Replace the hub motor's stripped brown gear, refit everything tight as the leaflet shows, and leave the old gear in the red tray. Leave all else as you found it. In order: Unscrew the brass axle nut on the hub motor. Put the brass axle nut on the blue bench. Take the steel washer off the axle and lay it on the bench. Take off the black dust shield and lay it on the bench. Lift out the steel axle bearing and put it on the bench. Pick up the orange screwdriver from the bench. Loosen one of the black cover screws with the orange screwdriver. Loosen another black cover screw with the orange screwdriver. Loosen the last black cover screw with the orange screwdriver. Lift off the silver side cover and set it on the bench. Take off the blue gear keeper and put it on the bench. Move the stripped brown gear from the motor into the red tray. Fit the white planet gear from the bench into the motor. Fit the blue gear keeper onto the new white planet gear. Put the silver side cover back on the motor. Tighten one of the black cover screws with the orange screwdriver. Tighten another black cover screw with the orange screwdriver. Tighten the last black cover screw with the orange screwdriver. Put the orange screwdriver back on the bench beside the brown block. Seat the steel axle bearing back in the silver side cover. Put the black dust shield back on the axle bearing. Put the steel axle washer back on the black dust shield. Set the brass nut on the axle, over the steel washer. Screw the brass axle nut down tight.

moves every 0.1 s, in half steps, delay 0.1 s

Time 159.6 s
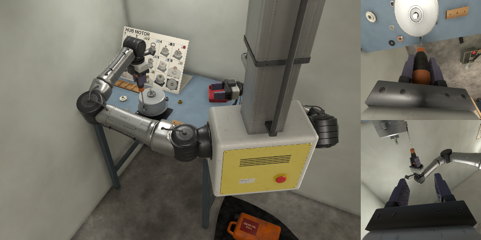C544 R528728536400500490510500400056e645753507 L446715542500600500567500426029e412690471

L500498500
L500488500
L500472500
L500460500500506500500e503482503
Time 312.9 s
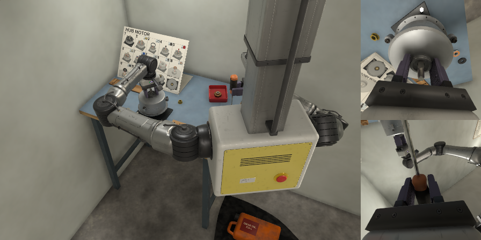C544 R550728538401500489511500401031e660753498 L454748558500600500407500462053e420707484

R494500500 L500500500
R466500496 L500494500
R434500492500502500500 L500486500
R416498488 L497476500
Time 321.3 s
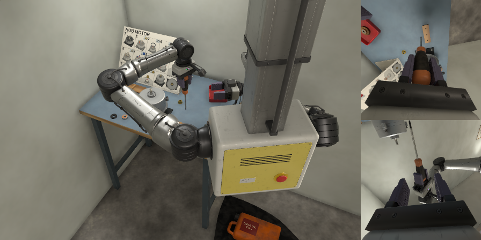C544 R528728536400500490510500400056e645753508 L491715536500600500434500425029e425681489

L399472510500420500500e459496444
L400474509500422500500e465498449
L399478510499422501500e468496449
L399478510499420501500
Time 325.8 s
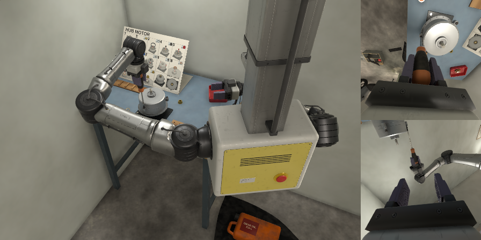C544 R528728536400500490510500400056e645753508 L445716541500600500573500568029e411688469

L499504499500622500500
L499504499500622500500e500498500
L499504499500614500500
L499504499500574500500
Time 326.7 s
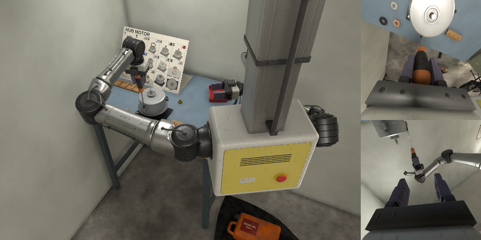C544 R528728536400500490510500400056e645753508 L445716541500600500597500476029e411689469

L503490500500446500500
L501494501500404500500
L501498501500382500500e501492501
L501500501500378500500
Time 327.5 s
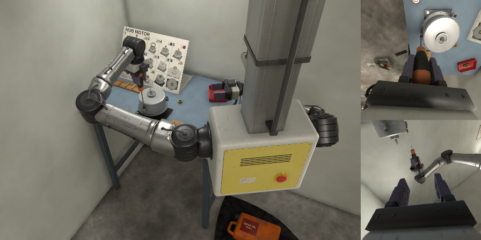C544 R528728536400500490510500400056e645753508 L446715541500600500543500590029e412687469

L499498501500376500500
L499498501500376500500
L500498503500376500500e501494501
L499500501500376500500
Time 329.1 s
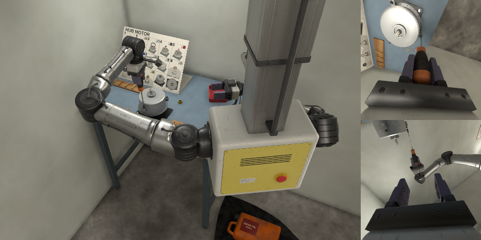C544 R528728536400500490510500400056e645753508 L445715541500600500478500402029e412685468

L500510500500544500500
L500504500500590500500
L501504501500616500500
L501504501500622500500e500502500
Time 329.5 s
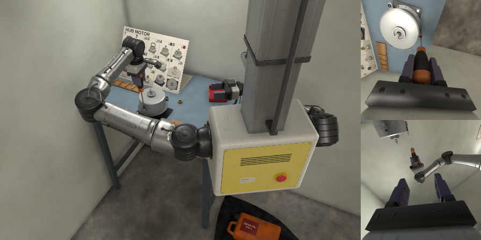C544 R528728536400500490510500400056e645753508 L445716541500600500442500418029e411686469

L501504501500622500500
L501504501500622500500
L503504500501622501500
L503504500501622501500e500500500
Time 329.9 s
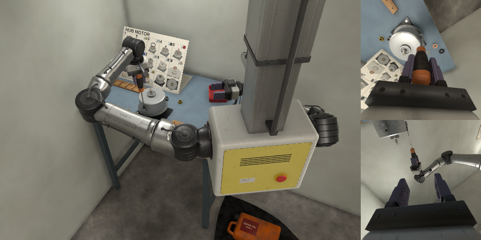C544 R528728536400500490510500400056e645753508 L445716542501600500400500492029e412687469

L501504499500620500500
L501504499500622500500
L501504499500622500500
L501504499500622500500e500500500
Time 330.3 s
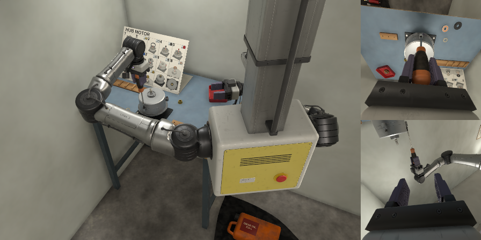C544 R528728536400500490510500400056e645753508 L445716542500600500429500571029e412687469

L501504499500620500500
L501504499500622500500
L501504499501622501500
L500504497501622501500e498500496
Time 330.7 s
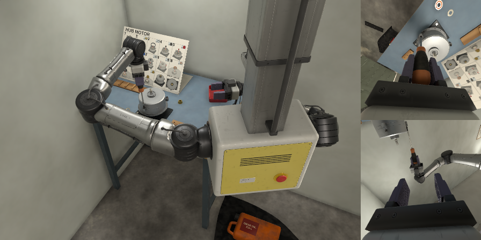C544 R528728536400500490510500400056e645753508 L446716541500600500508500600029e412688469

L500504497500622500500
L499504499500620500500
L499504499500620500500
L499504499500622500500e500500500
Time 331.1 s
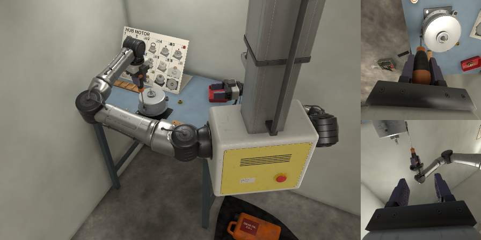C544 R528728536400500490510500400056e645753508 L445716541500600500581500559029e411688469

L499504499500622500500
L499504499500614500500
L500504500500574500500
L500504500500530500500
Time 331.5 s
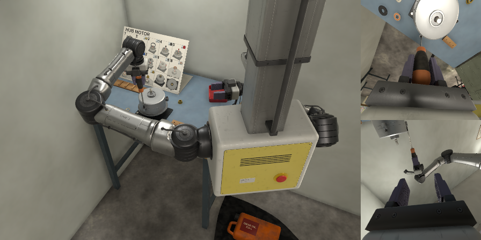C544 R528728536400500490510500400056e645753508 L445716541500600500598500482029e411689469

hold
L501504499500502500500
L501502499
L500496500500500500500
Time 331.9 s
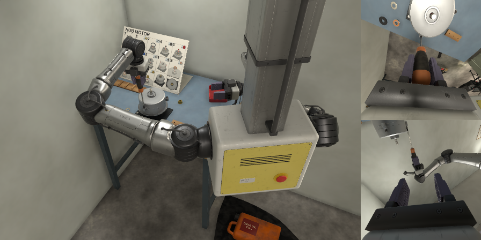C544 R528728536400500490510500400056e645753508 L445716541500600500597500476029e411689469

L500492500500488500500
L503490500500448500500
L503494500500404500500e501490501
L501498501500382500500
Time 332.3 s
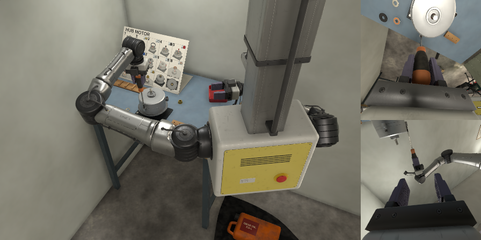C544 R528728536400500490510500400056e645753508 L445715541500600500599500512029e411688469

L501500501500378500500
L501500501500376500500
L501500501500376500500e501492501
L501500501500376500500
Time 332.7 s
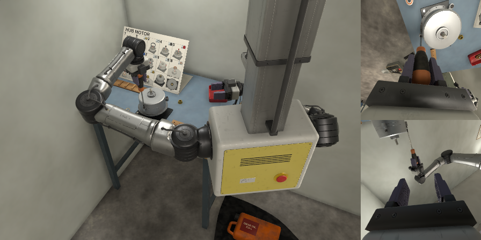C544 R528728536400500490510500400056e645753508 L446715541500600500562500578029e412687469

L499498501500376500500
L499500501499376499500
L500500503500376500500e501494501
L500500503500376500500
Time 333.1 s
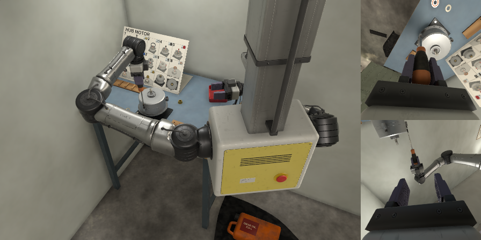C544 R528728536400500490510500400056e645753508 L446715541500600500467500594029e412687469

L499498501500376500500
L497500500500376500500
L499500499500376500500e500492497
L499500499500376500500
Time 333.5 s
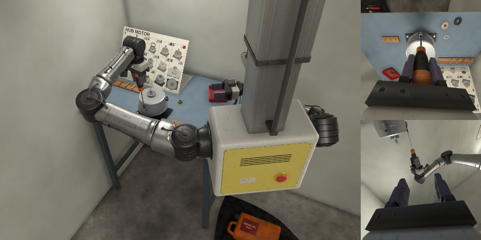C544 R528728536400500490510500400056e645753508 L445715542500600500406500533029e412686469

L497498500500376500500
L497500500500376500500
L500500500500376500500e500492497
L499500499500376500500
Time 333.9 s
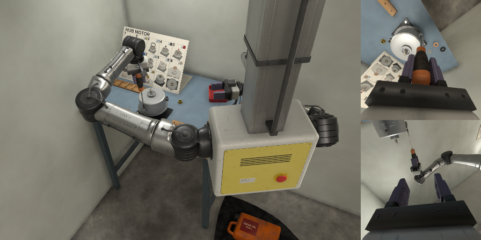C544 R528728536400500490510500400056e645753508 L445715542500600500410500456029e412685469

L499498499501378499500
L499500499501398499500
L500500500500422500500
L500506500500456500500
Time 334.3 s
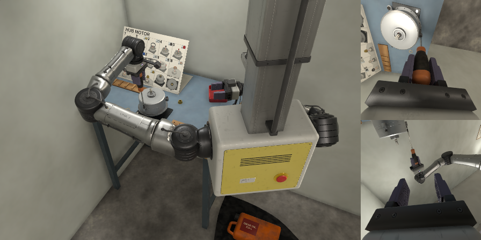C544 R528728536400500490510500400056e645753508 L445715541500600500468500405029e411685468

L500512500500492500500
L500510500500546500500
L501504501500592500500e500498500
L501504501500614500500
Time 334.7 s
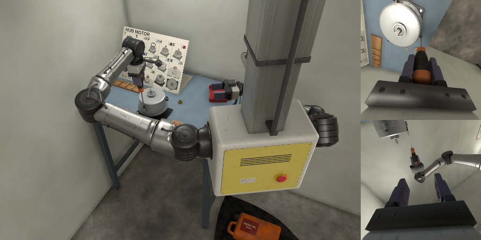C544 R528728536400500490510500400056e645753508 L445716541500600500459500409029e411686468

L501504501500620500500
L501504501500622500500
L503504500501622501500e500502500
L503504500501622501500
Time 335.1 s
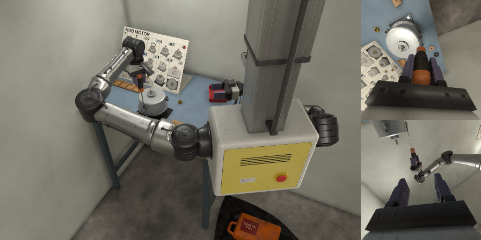C544 R528728536400500490510500400056e645753508 L445716542500600500404500471029e412686469

L503504500500620500500
L501504501500620500500e500502500
L501504499500622500500
L501504499500620500500
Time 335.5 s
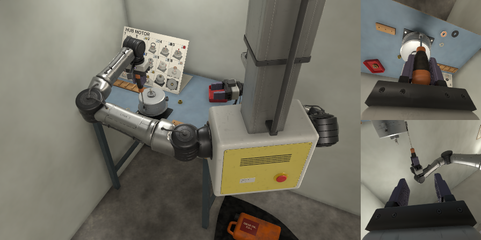C544 R528728536400500490510500400056e645753508 L445716542500600500416500554029e412686469

L501504499501622501500
L501504499500622500500e500498500
L500504497500620500500
L500504497501620499500
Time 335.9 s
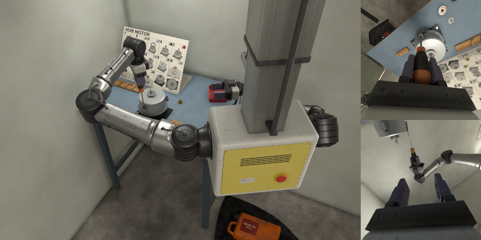C544 R528728536400500490510500400056e645753508 L446716541500600500487500599029e412687469

L500504497501622499500
L501504499500622500500
L500504500500620500500e500500500
L499504499500620500500
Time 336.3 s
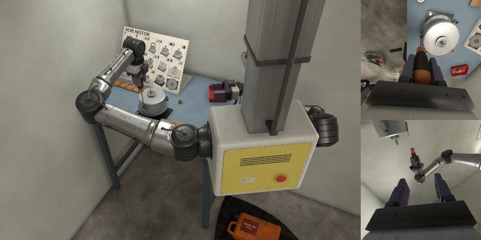C544 R528728536400500490510500400056e645753508 L445716541500600500567500574029e411688469

L499504499501622499500
L499504499500622500500
L500504500500614500500e500500500
L500504500500572500500
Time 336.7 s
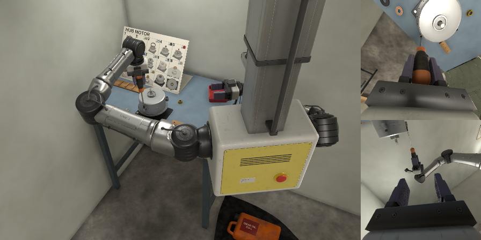C544 R528728536400500490510500400056e645753508 L445716541500600500600500498029e411689469

L501504499500530500500
hold
hold
L500496500500498500500
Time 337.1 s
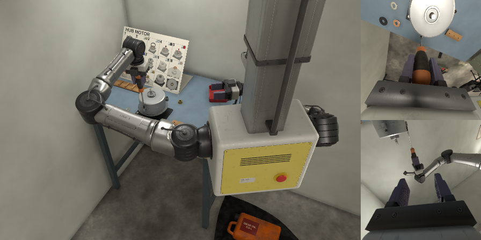C544 R528728536400500490510500400056e645753508 L445716541500600500597500476029e411688469

L500492500500488500500
L500490500500446500500
L500494500500404500500
L503498500500382500500e500492497
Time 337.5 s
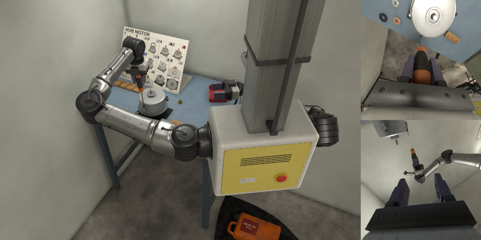C544 R528728536400500490510500400056e645753508 L445715541500600500600500502029e411688469

L503500500500378500500
L501500501500376500500
L501500501500376500500
L501500501500376500500e501492501
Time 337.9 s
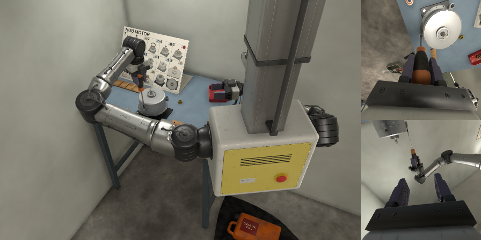C544 R528728536400500490510500400056e645753508 L446715541500600500553500585029e412687469

L501500501500376500500
L499498501500376500500
L499500501500376500500
L499500501500376500500e500498500
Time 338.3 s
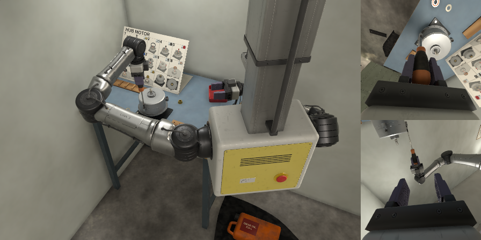C544 R528728536400500490510500400056e645753508 L446715541500600500466500594029e412687469

L499500501500376500500
L499498501500376500500e500492497
L499500501500376500500
L499498501500376500500
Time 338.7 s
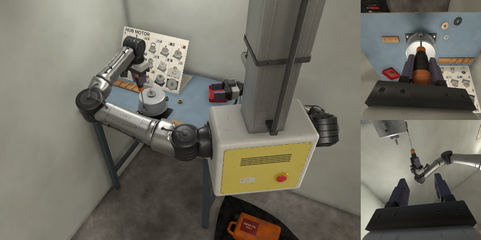C544 R528728536400500490510500400056e645753508 L445715542500600500410500543029e412686469

L497500500500378500500
L499500499500376500500e500492497
L499500499500376500500
L499498499501376499500
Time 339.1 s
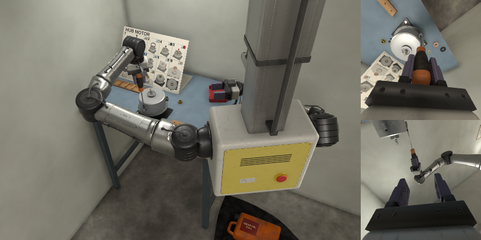C544 R528728536400500490510500400056e645753508 L445715542500600500410500456029e412685469

L497500500501380499500
L499500499500396500500e500492497
L500500500500422500500
L500506500500456500500
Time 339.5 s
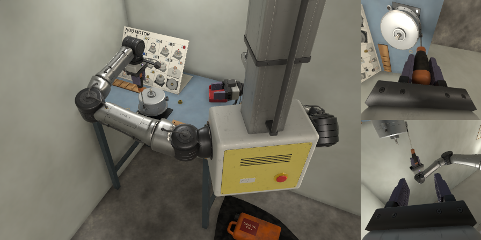C544 R528728536400500490510500400056e645753508 L445715541500600500469500405029e412684468

L500512500500492500500
L500510500500546500500
L500504500500592500500
L501504501500616500500
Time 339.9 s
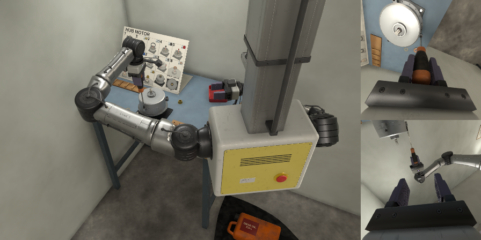C544 R528728536400500490510500400056e645753508 L445716541500600500460500409029e411685468

L501504501500620500500e502502504
L501504501500622500500
L503504500500622500500
L503504500501622501500
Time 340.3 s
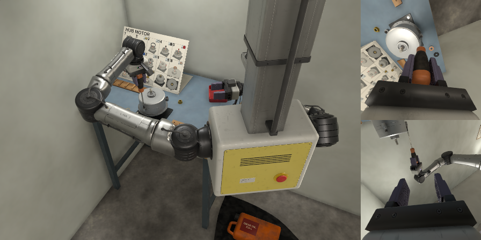C544 R528728536400500490510500400056e645753508 L445716542501600500404500471029e412686469

L501504499501620501500e500500500
L501504499500622500500
L501504499500622500500
L501504499500620500500
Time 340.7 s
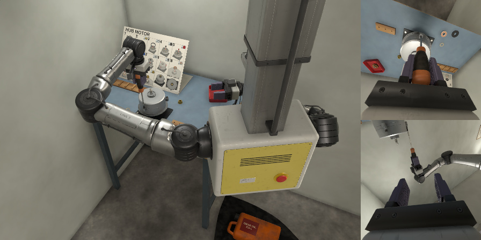C544 R528728536400500490510500400056e645753508 L445716542500600500416500554029e412687469

L501504499500622500500e500500500
L501504499500622500500
L501504499501622501500
L501504499501622501500
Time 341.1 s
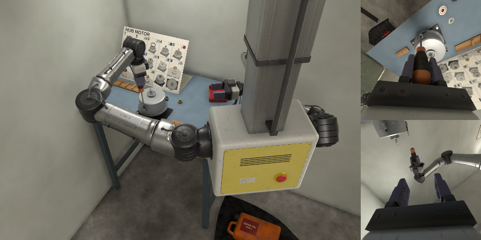C544 R528728536400500490510500400056e645753508 L445716541500600500486500599029e412687469

L500504497500622500500e500498500
L499504499500622500500
L499504499500620500500
L499504499500620500500
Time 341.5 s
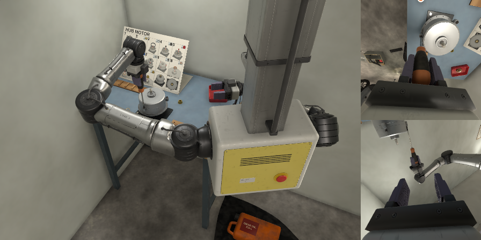C544 R528728536400500490510500400056e645753508 L445716541500600500567500574029e411688469

L499504499500620500500
L499504499500622500500e498500496
L499504499500614500500
L500504500500574500500
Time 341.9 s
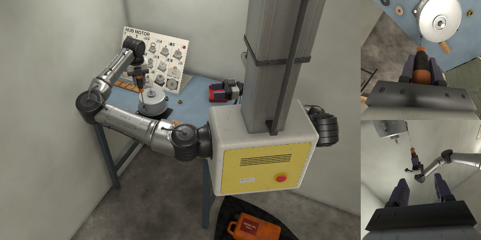C544 R528728536400500490510500400056e645753508 L445716541500600500600500498029e411688469

L500504500500530500500
hold
hold
L501496499500498500500
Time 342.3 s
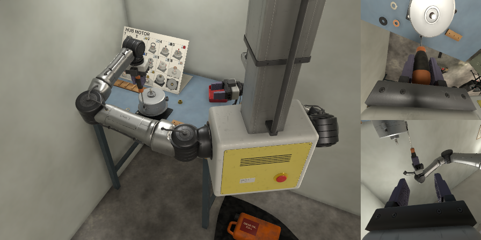C544 R528728536400500490510500400056e645753508 L445716541500600500597500476029e411688469

L501492499500488500500
L501490499500448500500
L501494501500404500500
L501498501500380500500e501490501
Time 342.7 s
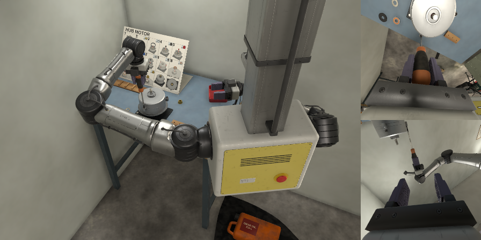C544 R528728536400500490510500400056e645753508 L445715541500600500600500501029e411688469

L501500501500376500500
L501498501500378500500
L501500501500376500500
L501500501500376500500e501492501
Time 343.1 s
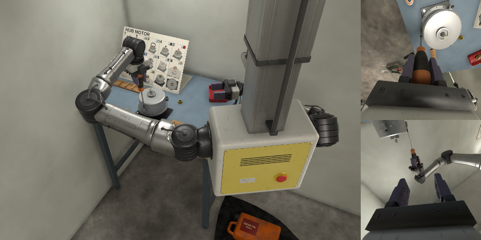C544 R528728536400500490510500400056e645753508 L446715541500600500553500585029e412687469

L501500501500376500500
L499498501500378500500
L499500501500376500500
L499500501500376500500e501494501
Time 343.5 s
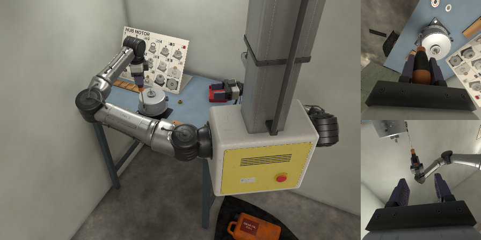C544 R528728536400500490510500400056e645753508 L445715541500600500477500597029e412687469

L499500501499376499500
L499498501499376499500
L499500501500376500500
L499500501500376500500e500492497
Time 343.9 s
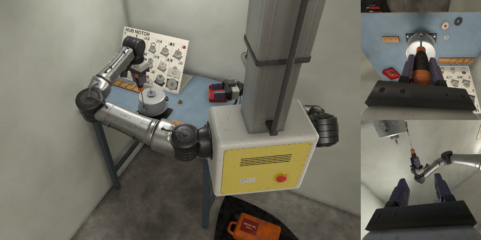C544 R528728536400500490510500400056e645753508 L445715542500600500410500543029e412686469

L499500499500376500500
L497498500500376500500
L497500500500376500500
L499500499500376500500e500492497
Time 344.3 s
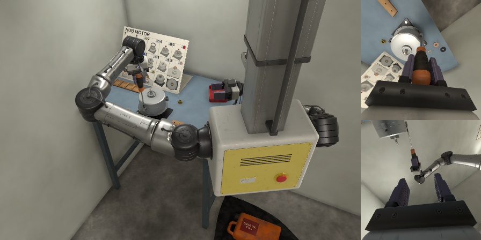C544 R528728536400500490510500400056e645753508 L445715542500600500416500446029e412685469

L499500499500380500500
L499498499500398500500
L499502499500422500500
L501508499500456500500
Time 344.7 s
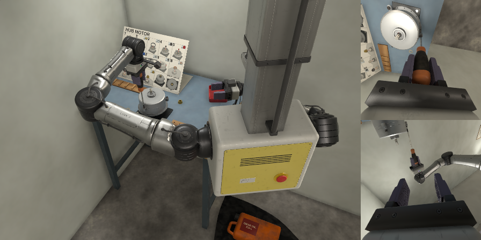C544 R528728536400500490510500400056e645753508 L445715541500600500468500405029e412684468

L500512500500492500500
L500508500500546500500
L501504501500592500500
L501504501500616500500e500500500
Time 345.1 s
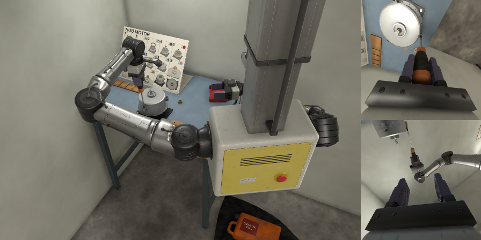C544 R528728536400500490510500400056e645753508 L445716541500600500460500409029e411685468

L501504501500620500500
L501504501500622500500
L503504500500622500500
L503504500500622500500e500500500
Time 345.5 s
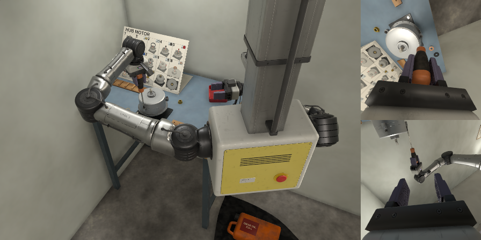C544 R528728536400500490510500400056e645753508 L445716542500600500404500471029e412686469

L501504499500622500500
L501504499500620500500
L501504499500620500500
L501504499500622500500e500502500
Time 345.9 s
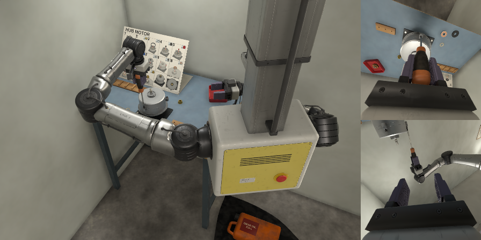C544 R528728536400500490510500400056e645753508 L445716542500600500415500553029e412687469

L501504499500624500500
L501504499501622501500
L501504499501620501500
L501504499500620500500e500500500
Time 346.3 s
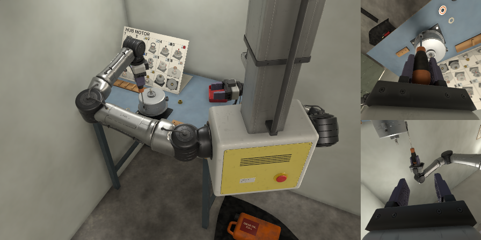C544 R528728536400500490510500400056e645753508 L446716541500600500487500599029e411687469

L500504497500622500500
L500504497500622500500
L500504497500620500500
L499504499500622500500e500500500
